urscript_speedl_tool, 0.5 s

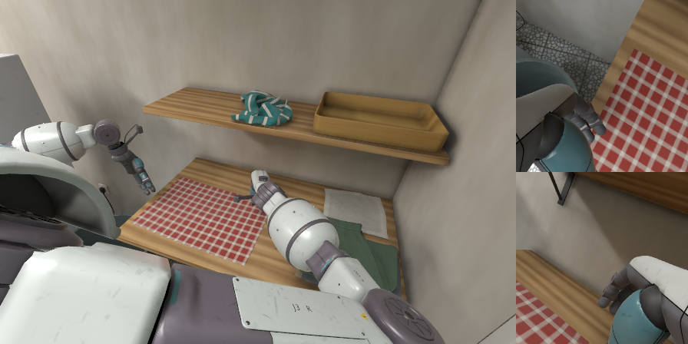R 0 629 762, -14 89 43, 5 -43 90, 64, tips 21 15 153, 29 100 155, 5 101 155. L -424 618 770, 58 65 -49, 32 -74 -59, 64, tips 21 -16 153, 30 -100 154, 6 -100 155. Base. Camera 1504, 1 57 82, 100 -2 0

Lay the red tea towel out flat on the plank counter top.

speedl(in_tool([0.000, -0.037, -0.011, 0.16, -0.09, 0.21]), a=5) # right
rq_move(115) # right
set_thumb([0.000, 0.000, 0.000]) # right
set_index([0.000, 0.000, 0.000]) # right
set_middle([0.000, 0.000, 0.000]) # right
speedl(in_tool([0.006, -0.015, 0.006, 0.32, -0.26, 0.47]), a=5) # left
rq_move(115) # left
set_thumb([0.000, 0.000, 0.000]) # left
set_index([0.000, 0.000, 0.000]) # left
set_middle([0.000, 0.000, 0.000]) # left
set_base([0.000, 0.000, 0.000])
